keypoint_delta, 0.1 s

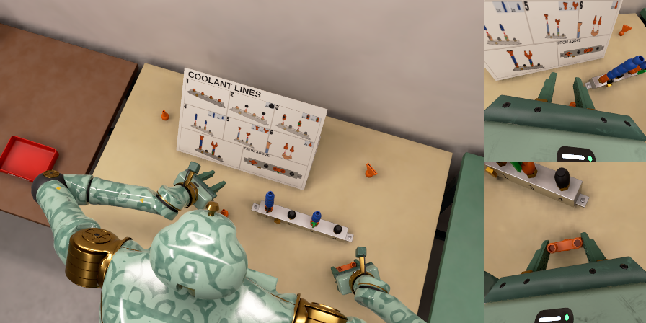R 271 1626 338, -15 86 49, 95 0 30, 59. L -97 1515 566, 54 65 54, 70 1 -72, 34. Base. Camera 1663, -1 93 38, 100 1 0

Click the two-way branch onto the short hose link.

R500500500509499503490499497
